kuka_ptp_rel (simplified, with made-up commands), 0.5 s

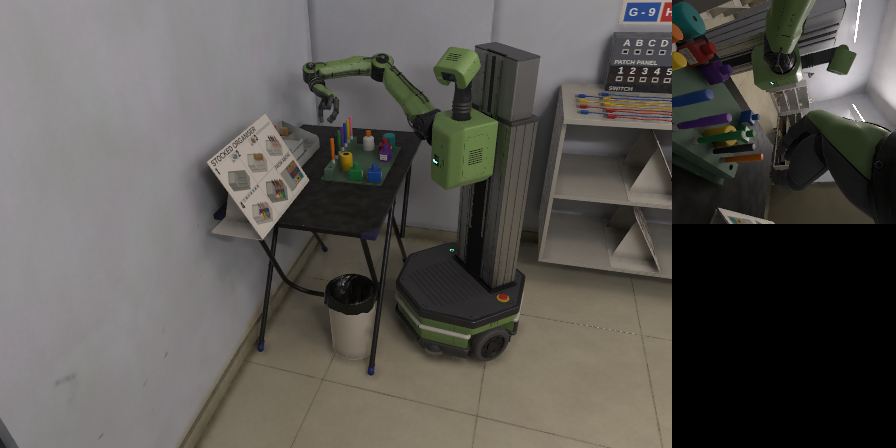R joints -8 117 79 98 35, 409 -369 905, 45 53 -72, -60 77 19, 22, tips 15 28 125, 24 65 126, 7 66 125, -10 40 66. Torso joints 340. Base. Camera 1054 1443 1628, -29 -80 -53, -93 37 -6

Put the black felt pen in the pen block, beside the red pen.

PTP_REL {A1 -2.98, A2 -2.40, A3 3.80, A4 4.71, A5 -12.26}
GRIP(22.3)
